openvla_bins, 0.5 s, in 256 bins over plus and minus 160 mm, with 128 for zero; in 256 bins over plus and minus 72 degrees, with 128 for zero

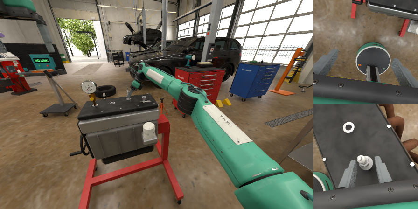R -192 -68 735, -57 73 38, -1 -47 88, 37. L -400 -172 320, 0 88 47, 95 -15 28, 110. Camera 336, 0 -88 -47

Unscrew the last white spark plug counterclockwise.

130 128 120 128 193 162 85 129 128 128 128 128 128 255
